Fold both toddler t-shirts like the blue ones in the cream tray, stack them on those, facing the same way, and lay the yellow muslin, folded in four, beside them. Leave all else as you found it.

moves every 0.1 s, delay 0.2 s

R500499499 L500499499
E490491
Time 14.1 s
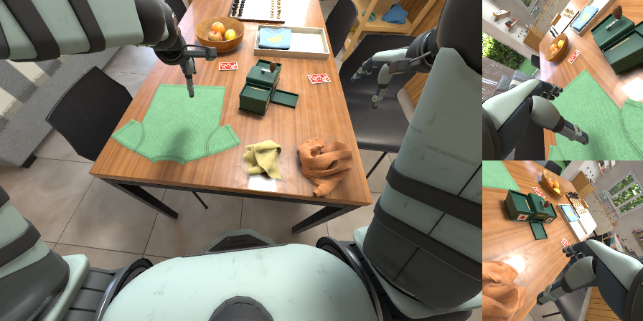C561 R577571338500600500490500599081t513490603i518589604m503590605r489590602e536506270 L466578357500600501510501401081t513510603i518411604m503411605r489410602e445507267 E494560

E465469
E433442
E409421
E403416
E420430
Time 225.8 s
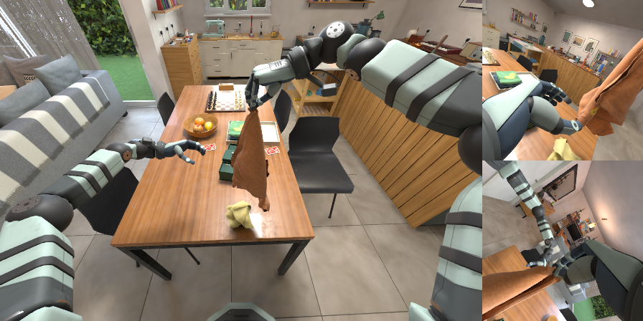C546 R509552349461591511409464480000t511534604i518540605m503541606r489539602e580533286 L461610363587526457455501411052t512493605i517428605m504428606r490427602e401585289 E500545

R500499497501494499500 L501503499496501495500
R501499497501496499500 L501502498498501496500
R501499497
R501500497500499500500 L501499498
hold
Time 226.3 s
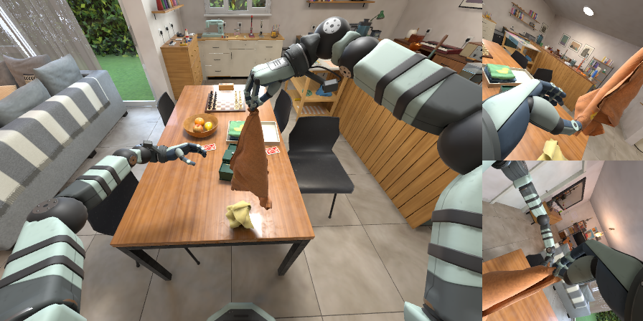C546 R509553349462592510410466472000t511534604i518540605m503541606r489539602e577534288 L461612363587517455454500411052t512493605i517428605m504428606r490427602e403589290 E500545

R501499498
hold
hold
hold
L502499498
hold
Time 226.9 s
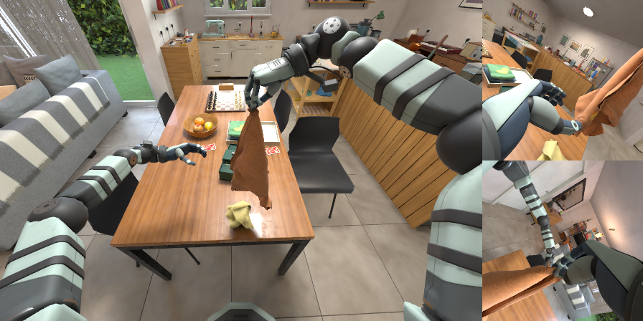C546 R509552349462592509411465472000t511534604i518540605m503541606r489539602e577535288 L461612363587517455454500411052t512493605i517428605m504428606r490427602e403589290 E500545

L501499498
hold
hold
hold
hold
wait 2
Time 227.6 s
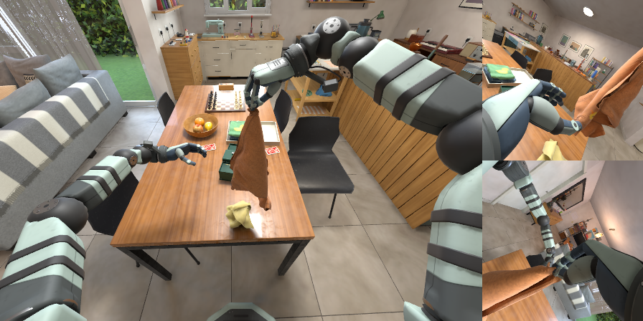C546 R509552349462592509411465472000t511534604i518540605m503541606r489539602e577535288 L461612363587517455454500411052t512493605i517428605m504428606r490427602e403589290 E500545

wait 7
L506498496500499500500t500496500i500504500m500504500r500503500
L511497493500498500500t501494499i500503500m500502499r500504500
L515496490500497500500t501482498i500510500m500505499r500504500
L519495488500496500500t500499500i500502500m500502500r500501500
L520495488500496500500r500501500
L521496488499496500500i500497500
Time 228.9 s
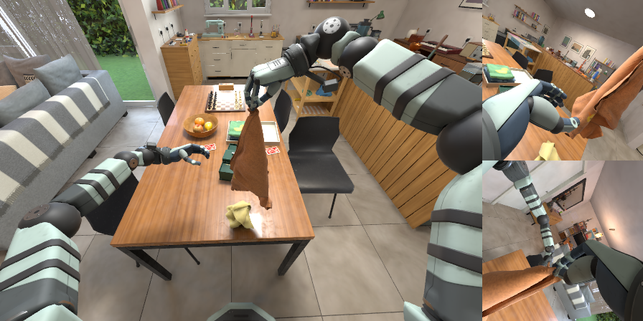C546 R509552349462592509411465472000t511534604i518540605m503541606r489539602e577535288 L467611360589517458458500409035t513482604i517435605m504432605r490431602e399590286 E500545

L521495488500496500500e496510493
R501500498 L521495488500496500500t500501500
L519496488500496501500
L517496490500497500500
L513496492500498500500
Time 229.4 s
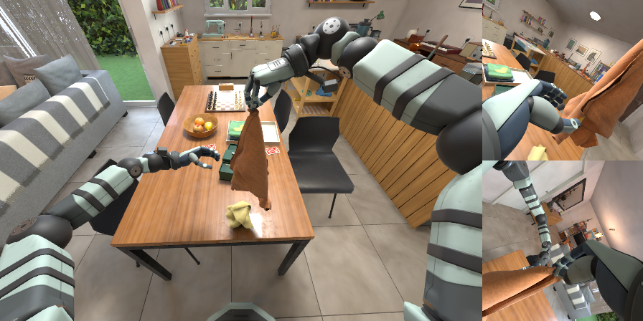C546 R509553349462592509411465472000t511534604i518540605m503541606r489539602e577535288 L478609354592517465465500407044t512489605i517433605m504432605r490432602e395594282 E500545

L510497494500498500500
L505498496
hold
hold
hold
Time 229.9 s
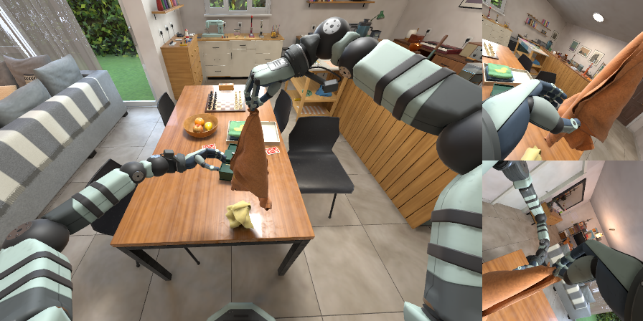C546 R509553349462592509411465472000t511534604i518540605m503541606r489539602e577535288 L482608352593517468467500406044t512489605i517433605m504432605r490432602e395595281 E500545

hold
L504500497t500497500i500503500m500503500r500503500
L508501496t501492500i500504500m500502500r500504500
L512502494t500499500i500501500r500501500
L514502493t500496500i500502500m500502500r500502500
L514502493t500501500i500501500
L514502493i500501500
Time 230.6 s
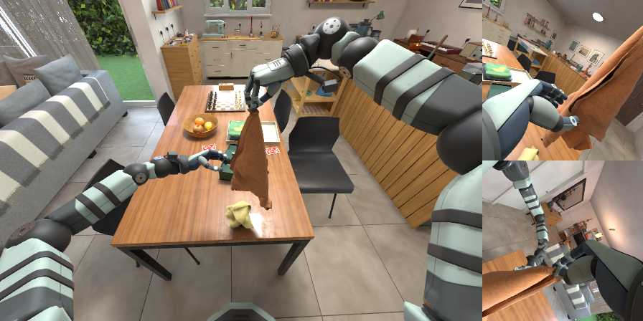C546 R509553349462592509411465472000t511534604i518540605m503541606r489539602e577535288 L487609350593517468467500406037t513485605i517436605m504435605r490434602e395596281 E500545

L513502493t500501500
L512501493
L509501495
L507501496
L504500497
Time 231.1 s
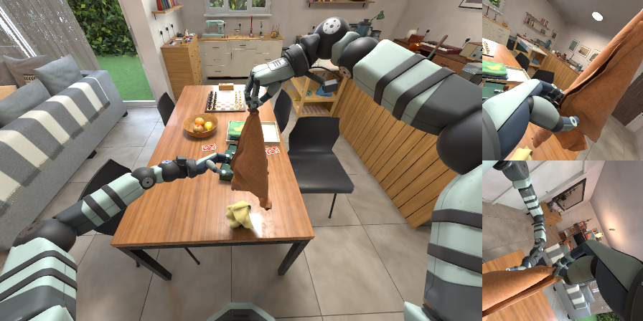C546 R509553349462592509411465472000t511534604i518540605m503541606r489539602e577535288 L492610348593517468467500406036t513485605i517436605m504436605r490435602e397597282 E500545

hold
hold
hold
hold
hold
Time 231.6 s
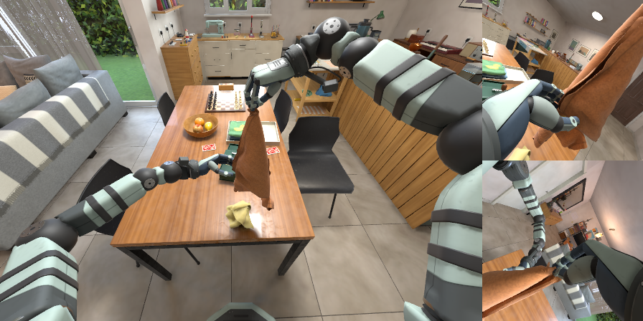C546 R509553349462592509411465472000t511534604i518540605m503541606r489539602e577535288 L493610348593517468467500406036t513485605i517436605m504436605r490435602e397597282 E500545

hold
hold
L500499499
hold
hold
Lt500498500i500502500m500502500r500503500
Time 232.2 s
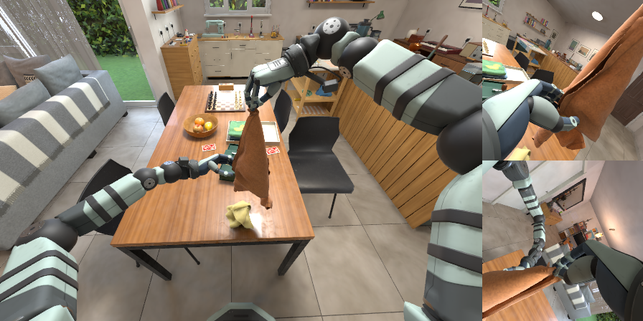C546 R509553349462592509411465472000t511534604i518540605m503541606r489539602e577535288 L493610348593517468467500406036t513485605i517436605m504436605r490435602e397597282 E500545

Lt500495500i500505500m500505500r500505500
Lr500505500
Lt500495500i500505500m500505500r500506500
Lt500495500i500505500m500505500r500506500
Li500505500m500505500r500506500
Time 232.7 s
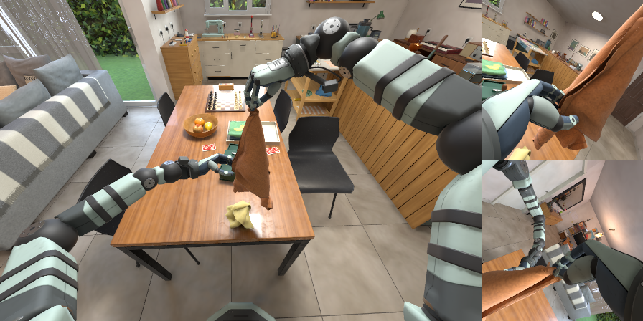C546 R509553349462592509411465472000t511534604i518540605m503541606r489539602e577535288 L493610348593517468467500406028t513481605i517440605m504441605r490440602e397597282 E500545

Lt500495500i500505500m500505500r500506500
Lt500495500i500505500m500505500r500506500
Lt500495500i500505500m500505500r500506500
Lt500495500i500505500m500505500r500506500
Lt500495500i500505500m500505500r500506500
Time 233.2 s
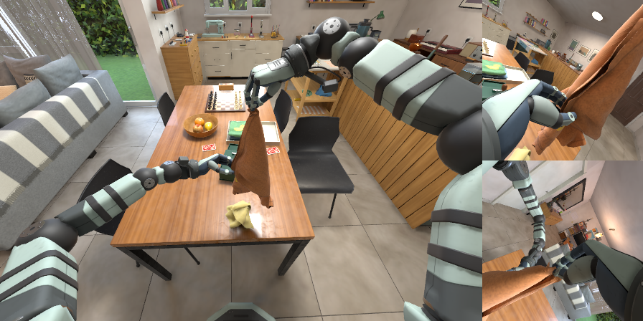C546 R509553349462592509411465472000t511534604i518540605m503541606r489539602e577535288 L493610348593517468467500406013t513474605i517448605m504449605r490450603e397597282 E500545

Lt500495500i500505500m499505500r500506500
Lt500495500i500505500m499505500r500506499
Lt499495500i500506500m500505500r500506499
Lt499494500i500506500m500506500
Lt500493499i500507498m500506499r500503500
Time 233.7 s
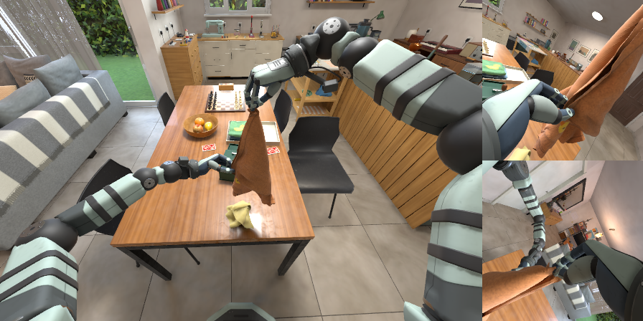C546 R509553349462592509411465472000t511534604i518540605m503541606r489539602e577535288 L493610348593517468467500406001t513469605i517454606m503455606r490458602e397597282 E500545

Lt500491499i500504499m500503499
Lt502477492i499513495m501508496
Lt504463482i498519490m502512493
Lt505455474i496526486m502516491
Lt505456475
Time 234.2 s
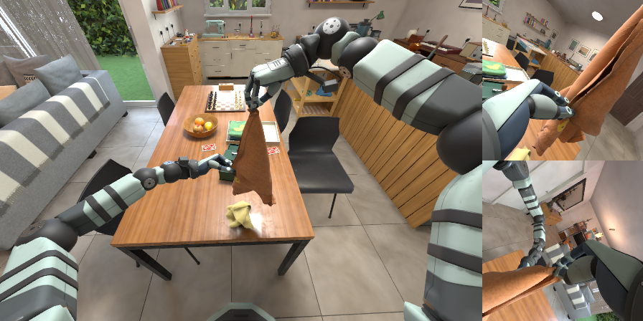C546 R509553349462592509411465472000t511534604i518540605m503541606r489539602e577535288 L493610348593517468467500406000t514467606i520457606m503459606r490462602e397597282 E500545

hold
hold
hold
hold
hold
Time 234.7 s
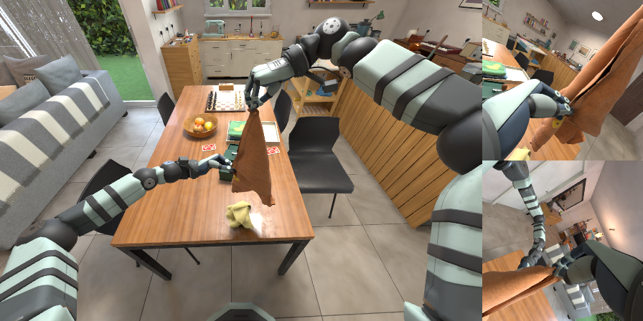C546 R509553349461592509411465472000t511534604i518540605m503541606r489539602e577535288 L493610348593517468467500406000t513465606i519456606m503460606r490462602e397597282 E500545

hold
hold
hold
hold
hold
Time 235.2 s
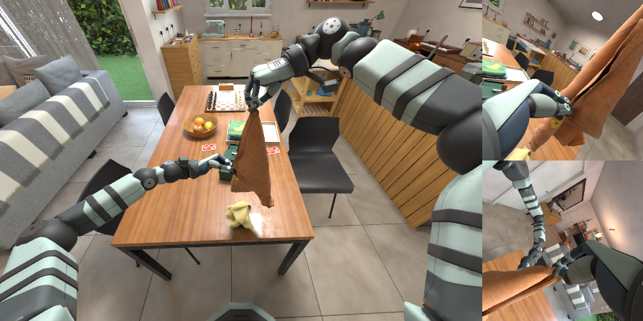C546 R509553349461592509411465472000t511534604i518540605m503541606r489539602e577535288 L493610348593517468467500406000t513465606i519456606m503460606r490462602e397597282 E500545

hold
hold
hold
hold
hold
hold
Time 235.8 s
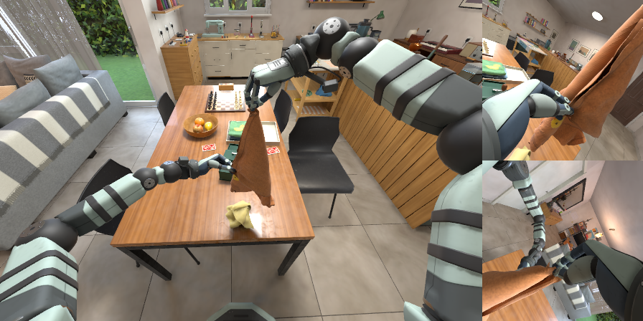C546 R509553349461592509411465472000t511534604i518540605m503541606r489539602e577535288 L493610348593517468467500406000t513465606i519456606m503460606r490462602e397597282 E500545

R501500498500502500500 L496499499502501502500
R502501498500505500500 L492497499504501504500
R503502498499509500500 L488495499505501506500
R503503498498511500500 L486494498506501508500
R503503499498512500500 L484493499507501509500
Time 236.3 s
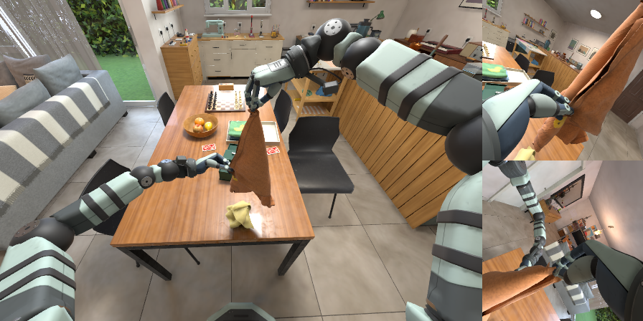C546 R509553349462592511409465479000t511534604i518540605m503541606r489539602e579533286 L490610348592523467466502406000t513465606i519456606m503460606r490462602e395595281 E500545

R503503499498511500500 L485493500507501509500
R504504499498511501500t506534480 L485493500507500508500
R504504499498512501500 L486492499507500508500
R504504499499512500500e508497492 L488491499507500509500
R504503499499511500500e508498493 L489490499507500509500
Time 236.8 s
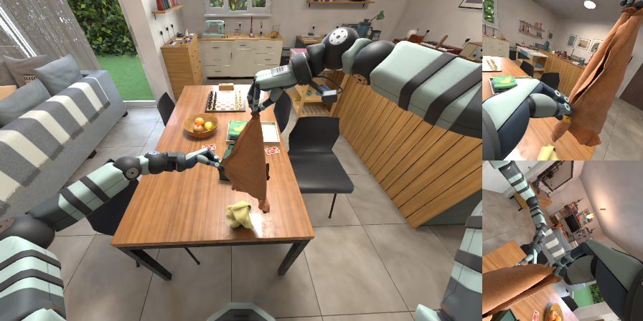C546 R511556349465592516407464502000t512534604i518541605m503541606r489539602e584529280 L480606348586543471464509407000t513465606i519456606m503460606r490462602e391587279 E500545

R504504499498511501500e506498494 L489490499508500508500
R505504500498511501500 L490491499508500508500
R504504500499511501500 L491491499507500508500
R504504499499511501500 L492490499507500509500
R505504499499511501500i497478487 L493489499507499509500e499493501
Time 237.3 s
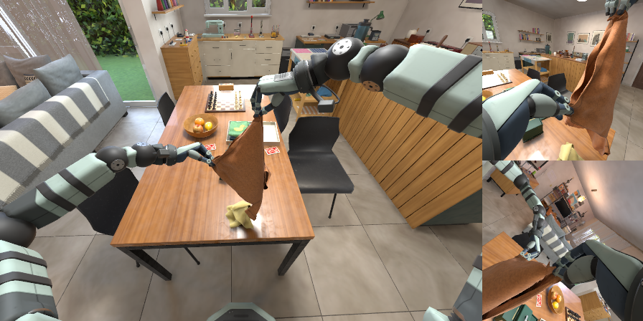C546 R513558350467592520409463520000t512534604i518541605m503541606r489539602e588527275 L475602349579558478463515408000t513465606i519456606m503460605r490462602e389581277 E500545

R505504499499511501500 L495488499508499508500e499494500
R505505500499511501500 L495489499508499508500
R505505500499511501500 L495488499508499508500
R505505500499511502500 L495487499507498508500
R505505499499511502500 L495486498508498508500
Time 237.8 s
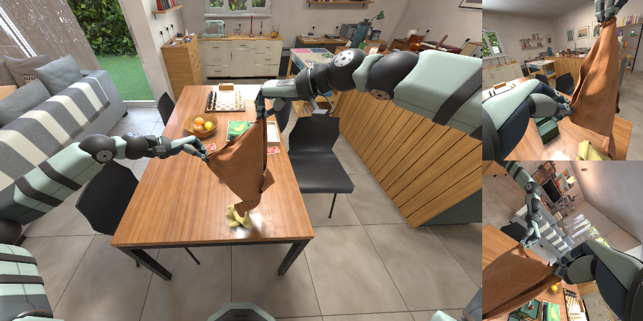C546 R515561351470592524416462539000t512535604i518542605m503541606r489539602e590525271 L471597349569572488462522410000t513465606i519456606m503461605r490462602e388575276 E500545

R506505499499510501500 L496485498508498508500
R506505499499510501500 L496485498508498508500
R506506500499511502500 L496485499508498508500
R506506500500511502500 L497485499508498508500
R507506500500510501500 L497484499508498508500
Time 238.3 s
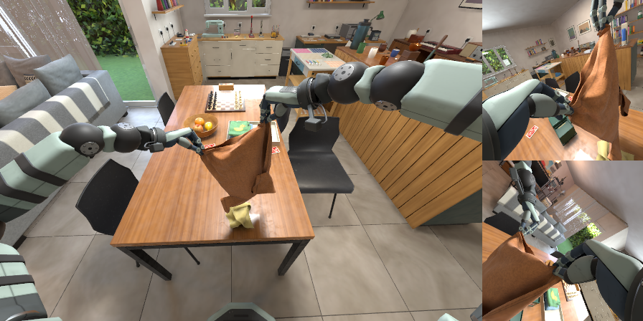C546 R518564351472592528427460555000t512535604i518542605m503541606r489539602e592524267 L468590350558582502461529413000t513465606i519456606m503461605r490462602e387570275 E500545

R506505500500510501500 L498483499508497508500
R506506500500510502500 L498482498508497508500
R507507500500510502500 L498481498508497508500
R507507500500510501500 L499481498508497508500
R507506500500510501500 L500481498508497508500
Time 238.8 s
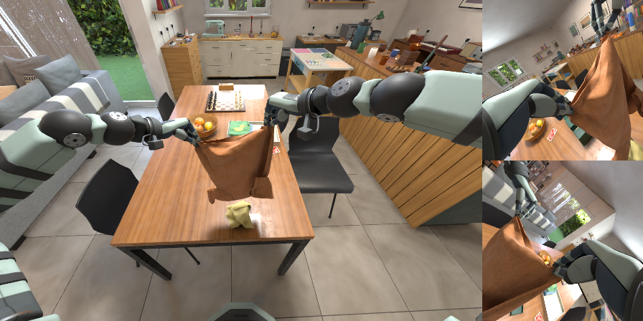C546 R521568352475591533439459568000t512535604i518542605m503541606r489539602e593524265 L466581350544588517461536415000t513465606i519455606m503461605r490462602e388564274 E500545

R506506500500510501500 L500482498507497507500
R506505500500508501500 L500484498507497506500
R505504500500506501500 L500488499505497505500e504495504
R504503500500505501500 L500491499504498504500
L501495499
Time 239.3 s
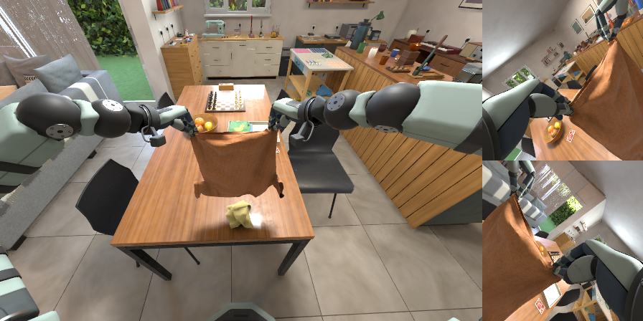C546 R524571353478591536452458577000t512535604i518542605m503541606r489539602e593523264 L465573350532590530461542418000t513464606i519455606m503461605r490462602e389559275 E500545

hold
hold
hold
hold
hold
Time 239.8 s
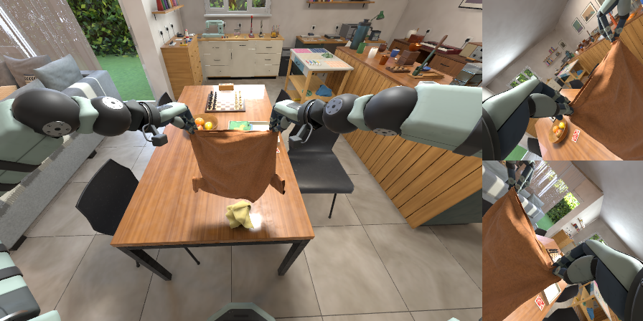C546 R525572353479591537454458578000t512535604i518542605m503541606r489539602e592522264 L465572350530590532461542418000t513464606i519455606m503461605r490462602e390558275 E500545

hold
hold
hold
hold
hold
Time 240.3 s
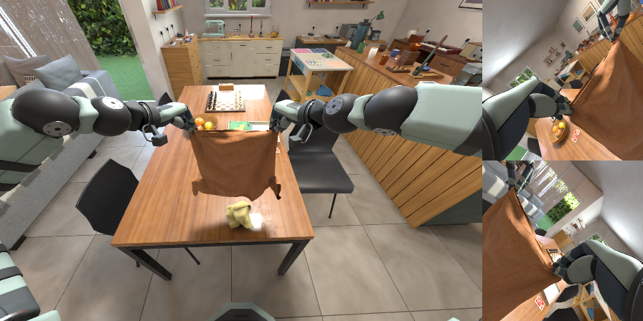C546 R525571353479591537453458578000t512535604i518542605m503541606r489539602e592522264 L465572350530590532461542418000t513464606i519455606m503461605r490462602e390558275 E500545

hold
hold
hold
hold
hold
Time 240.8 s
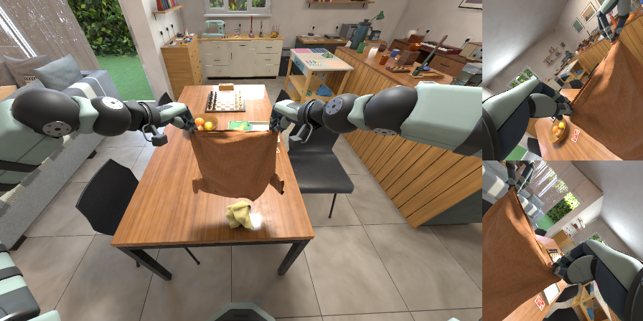C546 R525571353479591537453458578000t512535604i518542605m503541606r489539602e592522264 L465572350530590532461542418000t513464606i519455606m503461605r490462602e390558275 E500545

hold
hold
hold
hold
hold
hold
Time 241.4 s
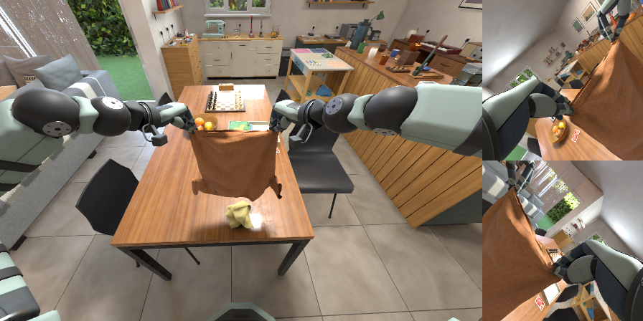C546 R525571353479591537453458578000t512535604i518542605m503541606r489539602e592522264 L465572350530590532461542418000t513464606i519455606m503461605r490462602e390558275 E500545

hold
hold
hold
hold
hold
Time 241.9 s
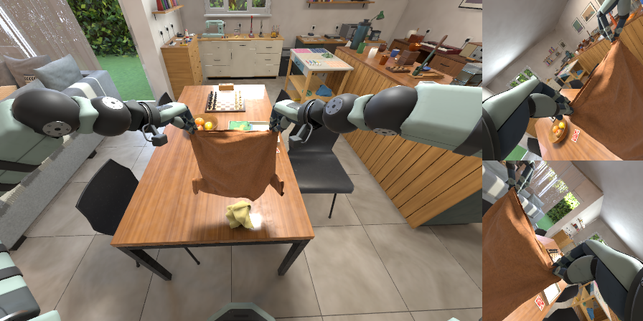C546 R525571353479591537453458578000t512535604i518542605m503541606r489539602e592522264 L465572350530590532461542418000t513464606i519455606m503461605r490462602e390558275 E500545

hold
hold
hold
hold
hold
hold
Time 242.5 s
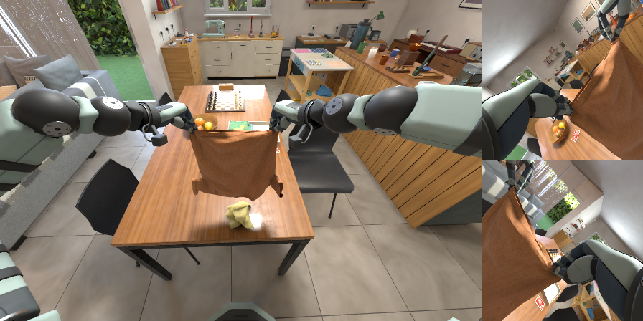C546 R525571353479591537453458578000t512535604i518542605m503541606r489539602e592522264 L465572350530590532461542418000t513464606i519455606m503461605r490462602e390558275 E500545

hold
R502499493499500500500 L501499494
R503499487498500500500 L501499488499500501500
R504499480497500500500 L502499482498500502500
R505499476497501499500 L503498478498500503500
R506499475497501499500e512504490 L503498476497500503500
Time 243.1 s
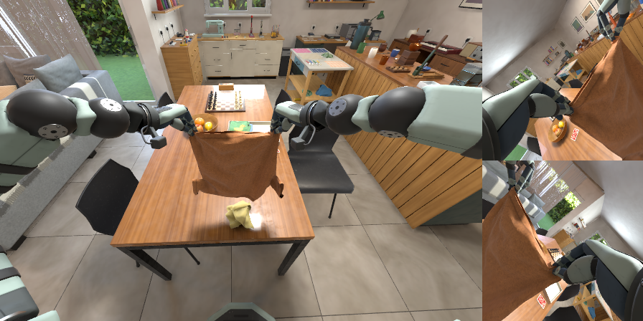C546 R526571349479591534453460579000t512535604i518542605m503541606r489539602e594522261 L466572346529591531460541418000t513464606i519455606m503461605r490462602e389557273 E500545

R506500476496500499500e516509493 L502499476497500503500
R506500476496500499500e516510493 L503500478497500503500
R506499476496500499500e514509493 L503499478498500503500
R506499476496501500500e514509493 L503499477498500503500
R505499475496501500500e513509494 L502499477497500503500
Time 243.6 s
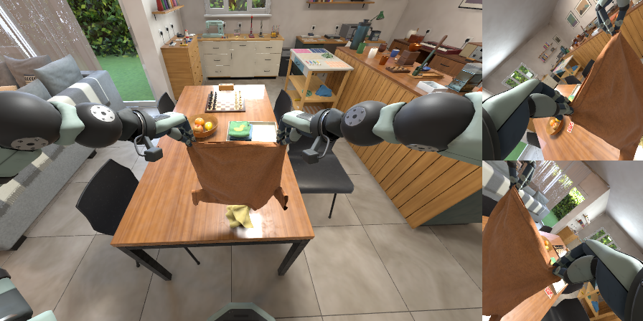C546 R529572335480594528453466582000t512535604i518542605m503541606r489539602e602526256 L467572333524594526458534416000t513464606i519455606m503461605r490462602e389554271 E500545

R505499475496500499500e512510494 L502499477497501503500
R505499476496500499500e511510495 L502499478497501503500e500489492
R505499478497501499500e510510496 L502499479e500487490
R505499480497501499500e509509498 L502499481498500502500e500487490
R504500484497500499500e506507499 L502499485498500502500e501490492
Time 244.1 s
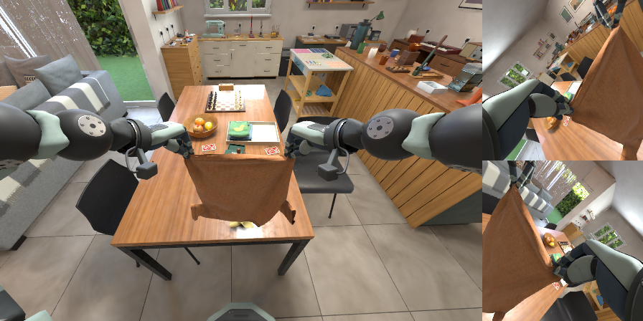C546 R531571324481596522454471584000t512535604i518542605m503541606r489539602e608531253 L468572323520595522456529415000t513464606i519455606m503461605r490462602e389548267 E500545

R502500489e504505499 L501499489e501492495
R501500494499500500500 L501500494e500496497
hold
hold
hold
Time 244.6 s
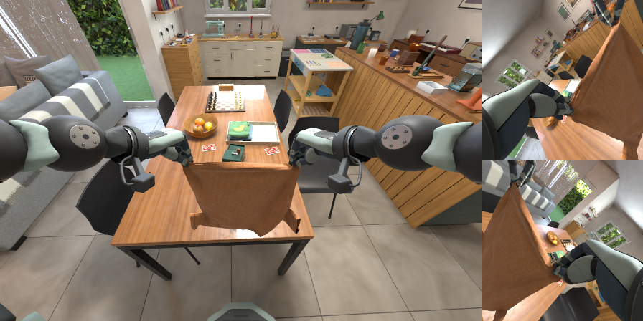C546 R532572319481596519454474585000t512535604i518542605m503541606r489539602e610533252 L469572319518596520456526414000t513464606i519455606m503461605r490462602e389545265 E500545

hold
hold
hold
hold
hold
